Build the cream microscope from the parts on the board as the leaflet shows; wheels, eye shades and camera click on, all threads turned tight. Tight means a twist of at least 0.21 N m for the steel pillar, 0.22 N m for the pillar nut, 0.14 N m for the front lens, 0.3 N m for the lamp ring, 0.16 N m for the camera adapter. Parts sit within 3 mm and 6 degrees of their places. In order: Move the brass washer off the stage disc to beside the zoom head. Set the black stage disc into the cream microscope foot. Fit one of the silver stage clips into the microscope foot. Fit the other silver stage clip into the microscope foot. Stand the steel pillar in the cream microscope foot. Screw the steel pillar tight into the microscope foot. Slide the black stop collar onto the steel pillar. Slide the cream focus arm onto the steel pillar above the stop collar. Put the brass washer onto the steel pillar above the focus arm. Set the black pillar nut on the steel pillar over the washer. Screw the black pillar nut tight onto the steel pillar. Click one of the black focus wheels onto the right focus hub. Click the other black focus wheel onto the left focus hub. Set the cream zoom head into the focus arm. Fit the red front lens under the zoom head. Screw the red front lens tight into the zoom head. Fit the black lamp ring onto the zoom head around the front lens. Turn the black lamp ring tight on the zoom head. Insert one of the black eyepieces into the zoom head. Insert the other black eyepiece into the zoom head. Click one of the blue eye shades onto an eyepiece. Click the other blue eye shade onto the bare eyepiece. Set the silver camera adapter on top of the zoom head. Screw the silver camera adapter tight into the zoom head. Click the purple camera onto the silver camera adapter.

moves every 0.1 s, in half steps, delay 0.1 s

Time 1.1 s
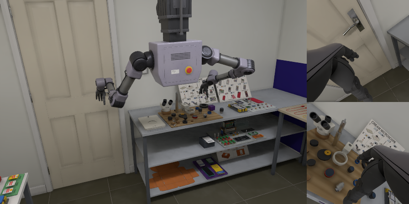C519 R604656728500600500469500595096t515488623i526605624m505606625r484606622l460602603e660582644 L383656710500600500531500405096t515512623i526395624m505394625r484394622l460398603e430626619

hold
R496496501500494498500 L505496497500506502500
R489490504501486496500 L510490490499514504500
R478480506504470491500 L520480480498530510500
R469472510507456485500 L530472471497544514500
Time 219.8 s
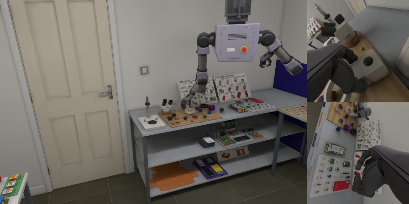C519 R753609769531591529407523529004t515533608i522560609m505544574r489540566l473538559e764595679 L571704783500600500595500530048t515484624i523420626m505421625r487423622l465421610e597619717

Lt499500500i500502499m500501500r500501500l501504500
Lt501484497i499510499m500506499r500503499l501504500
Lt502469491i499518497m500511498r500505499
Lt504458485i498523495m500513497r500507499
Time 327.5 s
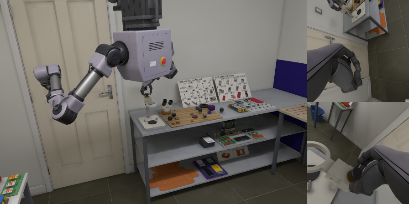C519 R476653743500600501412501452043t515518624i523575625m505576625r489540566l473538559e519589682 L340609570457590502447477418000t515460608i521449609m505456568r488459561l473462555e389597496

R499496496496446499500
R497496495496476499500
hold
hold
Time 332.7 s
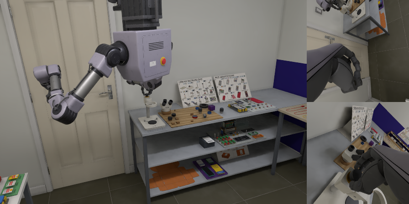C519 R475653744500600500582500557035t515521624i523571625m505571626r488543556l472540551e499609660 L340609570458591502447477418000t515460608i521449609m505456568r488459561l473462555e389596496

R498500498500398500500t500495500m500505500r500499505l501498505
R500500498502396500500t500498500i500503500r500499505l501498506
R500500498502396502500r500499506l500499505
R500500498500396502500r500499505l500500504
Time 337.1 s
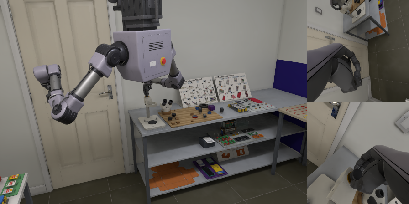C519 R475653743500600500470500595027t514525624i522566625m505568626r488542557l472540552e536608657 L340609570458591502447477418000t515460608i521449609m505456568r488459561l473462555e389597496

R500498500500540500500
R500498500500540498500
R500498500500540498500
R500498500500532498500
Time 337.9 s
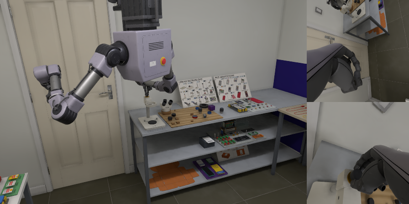C519 R475654743500600500513500599027t514525624i522566625m505568626r488543556l472540551e523612654 L340609570458591502447477418000t515460608i521449609m505456568r488459561l473462555e389597496

R500500500500500500500
Rt508540482m500474487
hold
hold
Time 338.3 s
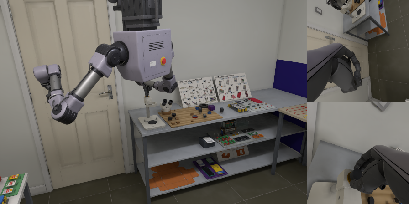C519 R475654743500600500513500599027t515525624i522566625m505567626r488543556l472540551e523612654 L340609570458591502447477418000t515460608i521449609m505456568r488459561l473462555e389597496

hold
R500500498500502500500
R500500498500508500500
R500500500500514500500
R500500500500518500500
R498500498500520500500
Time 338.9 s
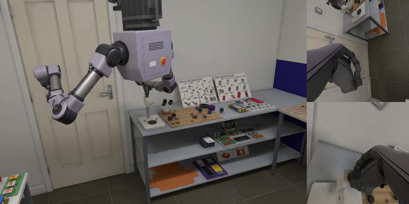C519 R475654743500600500520500598027t515525624i522566625m505567626r488543556l472540551e521612654 L340609570458591502447477418000t515460608i521449609m505456568r488459561l473462555e389597496

R500500498500518500500
R500500500500518500500
R500500500500518498500
R500500500500518498500
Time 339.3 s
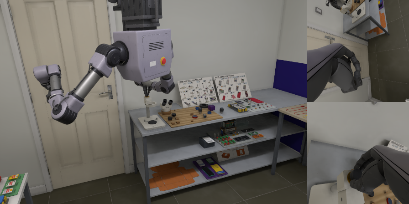C519 R475654743500600501533500595027t515525624i522566625m505567626r488543556l472540551e517613654 L340609570458591502447477418000t515460608i521449609m505456568r488459561l473462555e389597496

R500500498500520500500
R500500498500520500500
R500500500500518500500
R500500500500518500500
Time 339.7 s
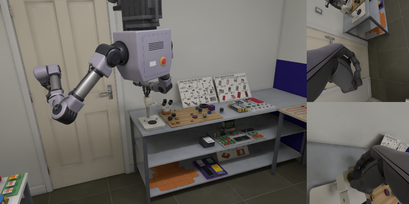C519 R475654743500600501545499589027t515525624i522566625m505567626r488543556l472540551e513613655 L340609570458591502447477418000t515460608i521449609m505456568r488459561l473462555e389597496

R500500498500520500500
R500500498500520500500
R500500498500518500500
R500500498500518498500
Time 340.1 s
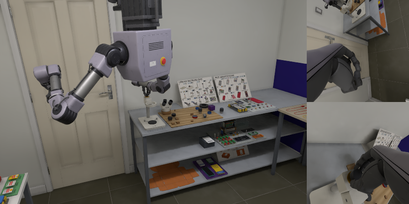C519 R475654743500600501557500582027t515525624i522566625m505567626r488543556l472540551e509612656 L340609570458591502447477418000t515460608i521449609m505456568r488459561l473462555e389597496

R500500498498520498500
R500500498498520500500
R500500498500518500500
R500500498500518500500
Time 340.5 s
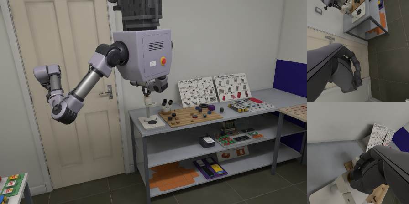C519 R475654744500600500567500574027t514525624i522566625m505567626r488543556l472540551e505611657 L340609570458591502447477418000t515460608i521449609m505456568r488459561l473462555e389597496

R500500498500514500500
R500500498500510500500
R500500498500508500500
R500500498500508500500
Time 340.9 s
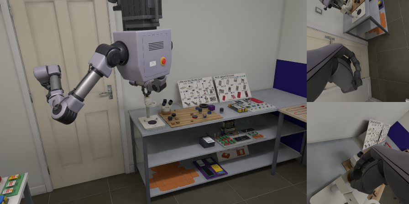C519 R475654744500600501573500568027t514525624i522566625m505567626r488543556l472540551e503610658 L340609570458591502447477418000t515460608i521449609m505456568r488459561l473462555e389597496

R500500498500508500500
R500500498500508500500t510540482m500473486
R502500498498512500500
R502500498498516500500
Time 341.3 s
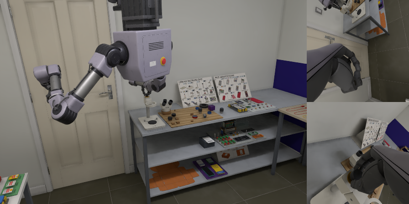C519 R475654744500600501576500565027t514525624i522566625m505567626r488543556l472540551e501610659 L340609570458591502447477418000t515460608i521449609m505456568r488459561l473462555e389597496

R500500498500514500500
R500500498500510498500
R500500498500510500500
R500500500500500500500
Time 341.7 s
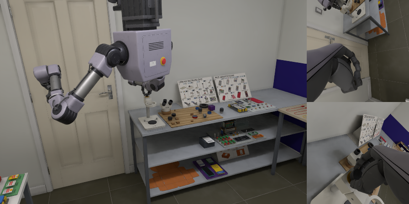C519 R475654744500600501581499558027t514524624i522566625m505567625r488543556l472540551e499609660 L340609570458591502447477418000t515460608i521449609m505456568r488459561l473462555e389597496

hold
hold
hold
hold
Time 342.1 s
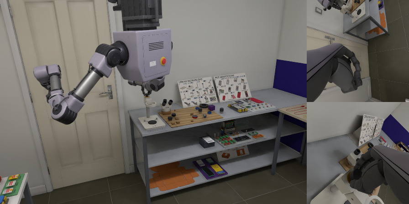C519 R475654744500600500580500559027t515524624i522566625m505567625r488543556l472540551e500609659 L340609570458591502447477418000t515460608i521449609m505456568r488459561l473462555e389597496

Rt508537486i498482494m500476488
R500500500500500500500t504518496i499492498m500489496
Rt500499500i500501500m500499500
R500500500500498500500m500501500
Ri500501500
Rt500500499i500501500m500501500
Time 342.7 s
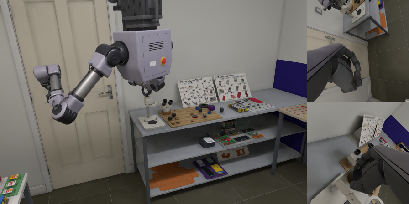C519 R475654744500600500579500561031t515522624i522567625m505569626r488543556l472540551e500609659 L340609570458591502447477418000t515460608i521449609m505456568r488459561l473462555e389597496

R500500498500500500500t500499500i500502500m500501500
Rt500495500i501506500m500505500r500499502l500499501
Rt501493500i501510500m500509499r500499505l500499504
Ri501510500m500509499r500499505l501497506
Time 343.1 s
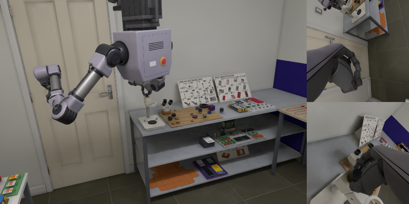C519 R475654743500600500579500561041t515518624i523573625m505574626r488542558l472540552e500609659 L340609570458591502447477418000t515460608i521449609m505456568r488459561l473462555e389597496

Rt500497500i501505500m500505500r500499505l501498506
Rr500499505
R500490500r500499505l500500502
R500476500
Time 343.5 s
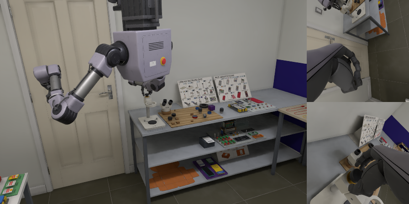C519 R475653743500600500579500561049t515515624i523579625m505579626r489540564l473537558e500609659 L340609570458591502447477418000t515460608i521449609m505456568r488459561l473462555e389597496

R500462502l500500501
R500452500
R500456500
R500466500
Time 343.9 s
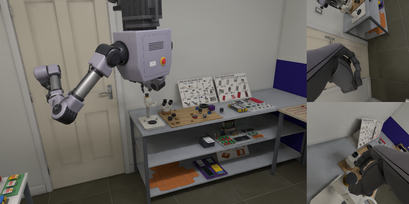C519 R475643744500600501579500561049t515515624i523579625m505579626r489540566l473537559e501608661 L340609570458591502447477418000t515460608i521449609m505456568r488459561l473462555e389597496

R498480500
hold
R500500500
hold
R502500500t500499500i500501500m500501500
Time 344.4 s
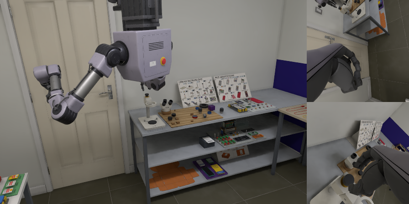C519 R475641744500600500579500561049t515515624i523579625m505579626r489540566l473537559e501608661 L340609570458591502447477418000t515460608i521449609m505456568r488459561l473462555e389597496

R513508495500494500500t500496500i500504500m500504500
R531518488500486500500
R557538479500476500500
R580554469500468500500
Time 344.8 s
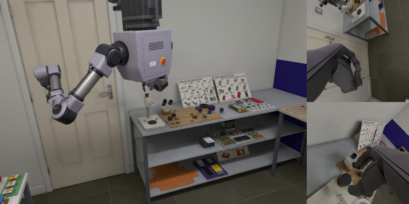C519 R482645741500600500573500568056t515511624i524582625m505582626r489540566l473537559e512611658 L340609570458591502447477418000t515460608i521449609m505456568r488459561l473462555e389596496

R591568463500464500500i500501500
R589574463500464500500
R586582466500466500500
R582588468500468502500
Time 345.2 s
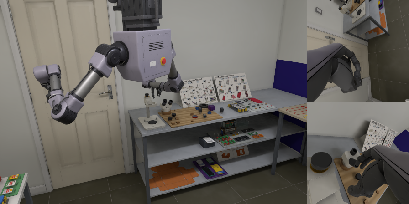C519 R502662734501600500552499585057t515511624i524583625m505582626r489540566l473537559e542610649 L340609570458591502447477418000t515460608i521449609m505456568r488459561l473462555e389596496

R575590470500470502500
R573596470500472502500
R571596471500474502500
R567596473500474500500
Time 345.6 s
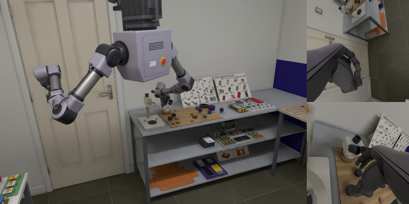C519 R518682727500600500532500595057t515511624i524583625m505582626r489540566l473537559e555606641 L340609570458591502447477418000t515460608i521449609m505456568r488459561l473462555e389596496

R551576480502480500500
R535554487502486500500
R520528494
R507510497500498500500
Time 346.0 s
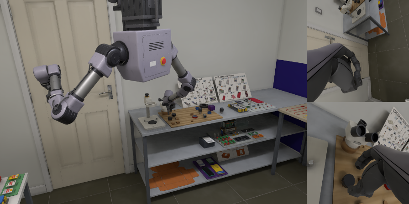C519 R526694724500600500521500598057t515511624i524583625m505582626r489540566l473537559e556606637 L340609570458591502447477418000t515460608i521449609m505456568r488459561l473462555e389597496

hold
R500500500
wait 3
R498502500
hold
hold
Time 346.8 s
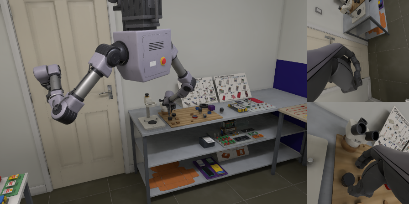C519 R526695724500600500521500598057t515511624i524583625m505582626r489540566l473537559e556607637 L340609570458591502447477418000t515460608i521449609m505456568r488459561l473462555e389597496

hold
R502514502
R502530502500500502500
R500538502
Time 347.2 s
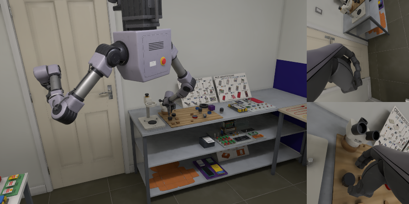C519 R526697724500600500521500598057t515511624i524583625m505582626r489540566l473537559e554608637 L340609570458591502447477418000t515460608i521449609m505456568r488459561l473462555e389597496

R500538502
R500534500
R500528500
R500516500
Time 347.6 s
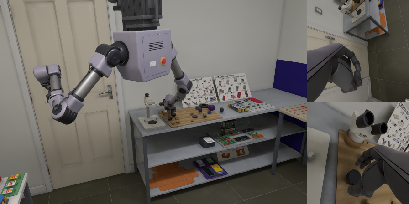C519 R526705725499600500521500598057t515511624i524583625m505582626r489540566l473537559e547611638 L340609570458591502447477418000t515460608i521449609m505456568r488459561l473462555e389597496

hold
hold
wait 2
Rt500504500i500496500m500496500
Rt500506500i500495500m500495500
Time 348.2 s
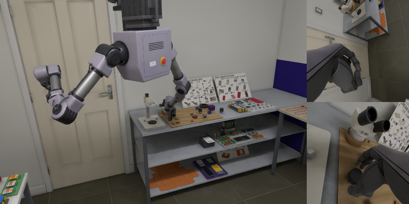C519 R526706724500600500521500598057t515511624i524583625m505582626r489540566l473537559e546612638 L340609570458591502447477418000t515460608i521449609m505456568r488459561l473462555e389597496

Ri500495500m500495500
Rt500505500i500495500m500494500
Rt500504500i500495500m500494500
Rt500504500i500495500m500494500
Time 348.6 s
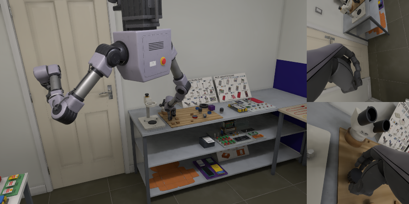C519 R526706725500600500521500598044t515517624i523577625m505576626r489540566l473537559e546612638 L340609570458591502447477418000t515460608i521449609m505456568r488459561l473462555e389597496

Rt500504500i500495500m500494500
Rt500504500i500495500m500494500
Rt500499500i500495500m500500499
Ri500495500
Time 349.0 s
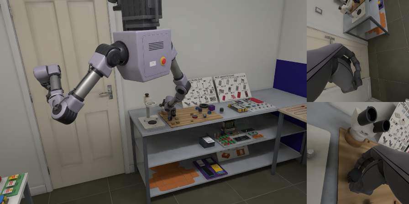C519 R526706725500600500521500598038t515518625i523570626m505571626r489540566l473537559e546612638 L340609570458591502447477418000t515460608i521449609m505456568r488459561l473462555e389597496

Rt501516497i500494499m500491497r500500499l500500499
Rt503533490i499487496m500483494r500500497l500500498
Rt503533490i499486496l500500497
Rt503532490i499485495m500484494r500500497
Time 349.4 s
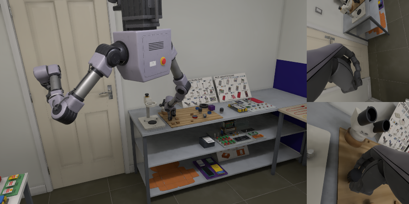C519 R526706725500600500521500598034t515521624i522569625m505570625r489540564l473538557e546612638 L340609570458591502447477418000t515460608i521449609m505456568r488459561l473462555e389597496

Ri499485496r500500497l500500498
Rm500483494l500500498
Rr500500497l500500498
hold
Rr500501497l500501498
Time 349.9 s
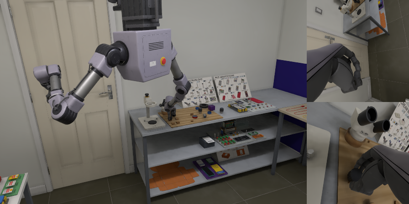C519 R526706725500600500521500598034t515521624i522569625m505570625r489540559l473538554e546612638 L340609570458591502447477418000t515460608i521449609m505456568r488459561l473462555e389597496

R500492500
R500476500
R494450499500494498500r500501498l500501498
R484426497501482496500
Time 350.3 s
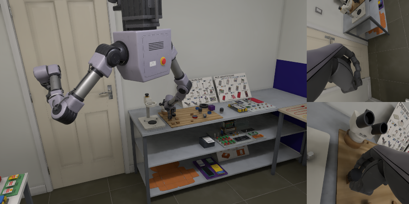C519 R525700724500600500519500598034t515521624i522569625m505570625r488542557l473539553e551609637 L340609570458591502447477418000t515460608i521449609m505456568r488459561l473462555e389596496

R467408493503468495500t503533489i499484495m500482493
R451396488504454491500t503537486i499482494m500480492r500501499l500501499
R442392486504444489500t504541484i498480493m500478491
R436390485507440487500t505542483i498479493m500477491
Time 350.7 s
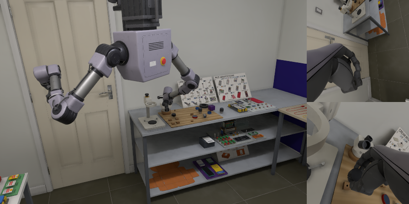C519 R516678722506600505487496599033t514521624i522569625m505570625r488543556l472540551e566598639 L340609570458591502447477418000t515460608i521449609m505456568r488459561l473462555e389596496

R436392485507440487500
R432392484505436487500
R431400486505438485500
R425404485506438481500
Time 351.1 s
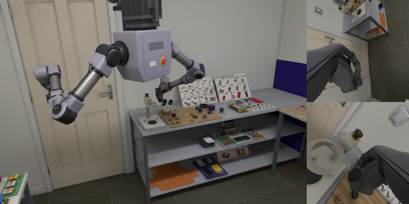C519 R502655719513598515444495582033t514521624i522569625m505570625r488543555l472540551e576581651 L340609570458591502447477418000t515460608i521449609m505456568r488459561l473462555e389596496

R424412483504438480500
R424416483504438478500
R424422485504438478500
R425428485504438482500
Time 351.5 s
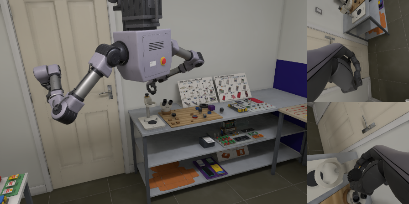C519 R486637715519595526413504548033t514521624i522569625m505570625r488543555l472540551e573567667 L340609570458591502447477418000t515460608i521449609m505456568r488459561l473462555e389597496

R431432486501436484500e470448557
R439438490501438486500e473486531
R442446484500438490500e475524511
R448450485500436492500e471550502
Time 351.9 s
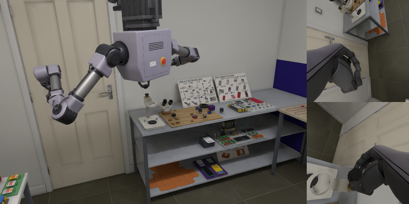C519 R472623712514592536401514503033t514521624i522569625m505570625r488543555l472540551e567563676 L340609570458591502447477418000t515460608i521449609m505456568r488459561l473462555e389597496

R448452485501436494500
R448458485503436496500
R448464485503436495500
R447468487504438493500
